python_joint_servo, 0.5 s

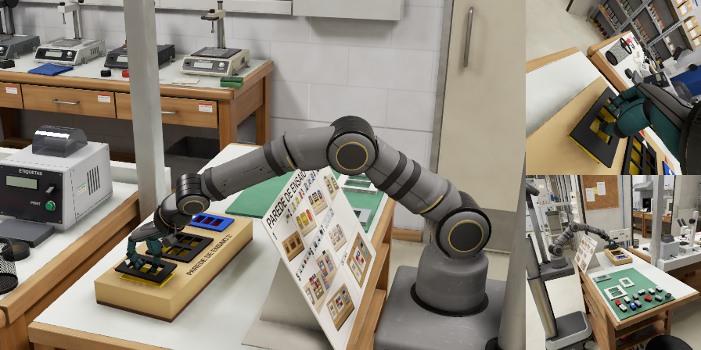R joints -22 45 -9 72 -23 28 37, 658 131 79, 6 -8 -100, 100 -6 6, 23, tips 13 22 105, 18 57 105, 3 57 106. Torso joints 586. Base. Camera 18 1242 793, 30 -88 -38, -95 -33 0
arm.servo_j([-0.381, 0.787, -0.159, 1.253, -0.396, 0.490, 0.639])
arm.gripper.move(0.023)
arm.move_thumb(0.013, 0.022, 0.105)
arm.move_index(0.018, 0.057, 0.105)
arm.move_middle(0.003, 0.057, 0.106)
torso.move(0.586)
base.move(0.000, 0.000, 0.000)

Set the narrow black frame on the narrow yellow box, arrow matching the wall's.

arm.servo_j([-0.385, 0.799, -0.166, 1.260, -0.399, 0.472, 0.648])
arm.gripper.move(0.008)
arm.move_thumb(0.014, 0.032, 0.102)
arm.move_index(0.018, 0.052, 0.104)
arm.move_middle(0.003, 0.053, 0.104)
